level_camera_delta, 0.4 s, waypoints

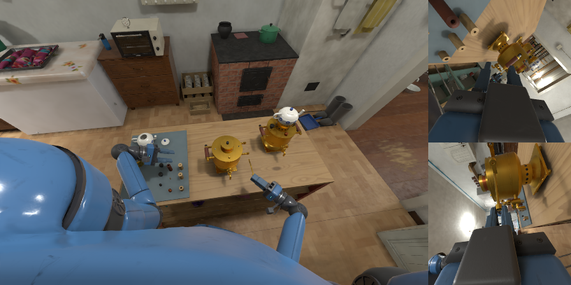R 195 716 281, -74 0 67, 0 100 0, 12. L -225 702 393, 84 51 19, 31 -73 61, 38. Base. Head 14 56. Camera 881, 0 83 56, 100 0 0

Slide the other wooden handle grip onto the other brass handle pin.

R500500500500500500488 L467530490464474479500 B500500500
